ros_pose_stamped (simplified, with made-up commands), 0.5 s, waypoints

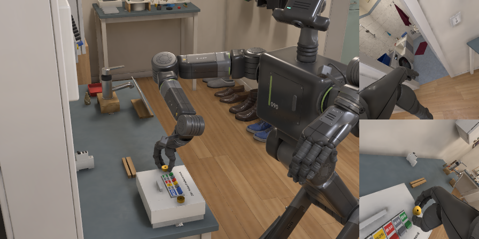R 409 -200 93, 0 0 -100, 24 -97 0, 25, tips 15 26 124, 24 66 125, 6 67 125, -10 43 56, -22 42 51. L 409 445 446, 0 0 -100, -100 0 0, 96, tips 15 12 123, 21 -106 124, 4 -106 125, -13 -107 122, -28 -104 102. Base. Camera 1105 1034 991, -47 -76 -45, -86 52 1
right_pose: {position: {x: 0.4088, y: -0.2002, z: 0.0931}, orientation: {x: -0.993, y: -0.118, z: -0.001, w: 0.000}}
right_gripper: {position: 0.0251}
right_thumb: {thumb_x: 0.0145, thumb_y: 0.0262, thumb_z: 0.1240}
right_index: {index_x: 0.0239, index_y: 0.0660, index_z: 0.1252}
right_middle: {middle_x: 0.0058, middle_y: 0.0665, middle_z: 0.1252}
right_ring: {ring_x: -0.0098, ring_y: 0.0425, ring_z: 0.0558}
right_little: {little_x: -0.0220, little_y: 0.0419, little_z: 0.0509}
left_pose: {position: {x: 0.4093, y: 0.4452, z: 0.4465}, orientation: {x: 0.707, y: -0.707, z: 0.000, w: 0.003}}
left_gripper: {position: 0.0960}
left_thumb: {thumb_x: 0.0150, thumb_y: 0.0120, thumb_z: 0.1231}
left_index: {index_x: 0.0211, index_y: -0.1057, index_z: 0.1242}
left_middle: {middle_x: 0.0040, middle_y: -0.1062, middle_z: 0.1253}
left_ring: {ring_x: -0.0125, ring_y: -0.1069, ring_z: 0.1215}
left_little: {little_x: -0.0281, little_y: -0.1044, little_z: 0.1022}
base: {forward: 0.0000, left: 0.0000, turn_left: 0.000}

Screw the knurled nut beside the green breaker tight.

right_pose: {position: {x: 0.4076, y: -0.2004, z: 0.0971}, orientation: {x: -0.848, y: -0.530, z: 0.001, w: 0.000}}
right_gripper: {position: 0.0277}
right_thumb: {thumb_x: 0.0149, thumb_y: 0.0254, thumb_z: 0.1239}
right_index: {index_x: 0.0239, index_y: 0.0680, index_z: 0.1252}
right_middle: {middle_x: 0.0058, middle_y: 0.0684, middle_z: 0.1253}
right_ring: {ring_x: -0.0098, ring_y: 0.0403, ring_z: 0.0620}
right_little: {little_x: -0.0210, little_y: 0.0395, little_z: 0.0586}
left_pose: {position: {x: 0.4097, y: 0.4455, z: 0.4461}, orientation: {x: 0.707, y: -0.707, z: 0.000, w: 0.000}}
base: {forward: 0.0002, left: -0.0005, turn_left: 0.000}
